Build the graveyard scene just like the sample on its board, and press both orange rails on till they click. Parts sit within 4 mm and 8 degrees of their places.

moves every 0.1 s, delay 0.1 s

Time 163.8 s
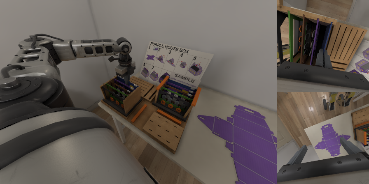C545 R609517228500600500428500569110e588482162 L483593359500600501560500580002e418533329 E543545

L500500500500500500512
hold
hold
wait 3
L500497500
L500491500
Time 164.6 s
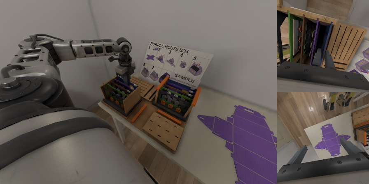C545 R609518228500600500428500569110e588482162 L483593359500600500560500580014e418533329 E543545

L500482500
L500474500
L505476496499506500500
L512486489500515500500
L519496483500524500500e509497507
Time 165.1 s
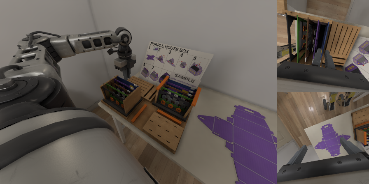C545 R609517228500600500428500569110e588482162 L485582358500600500565500576014e418532329 E543545

L524500478500531500500e513498510
L527503475500534500486e517500511
L527504474500535500500e519500511
L527502474500536500500
L527502474499536500500
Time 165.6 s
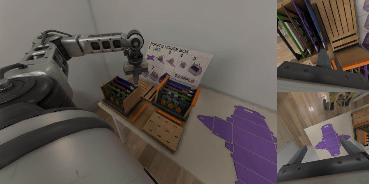C545 R609518228500600500428500569110e588482162 L498583345500600501597500525000e426532334 E543545

L528503474499535500500
L528503475500535500500
L527503475500535500500
L527503474500536500500
L527503475502536500500e533498508
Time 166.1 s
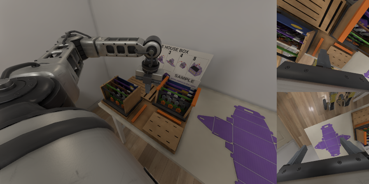C545 R609518228500600500428500569110e588482162 L513585331499600501591501458000e440533340 E543545

L528502476504535501500
L528501476506534501500
L527502476507534501500
L527503477507535501500
L528502477507535501500
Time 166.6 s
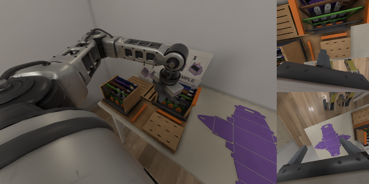C545 R609517228500600500428500569110e588481162 L528585317501599511545509411000e461532343 E543545

L528502477507534501500
L528502476507534501500
L528503476507535501500
L529503476508535500500
L529508479507533500500e531497489
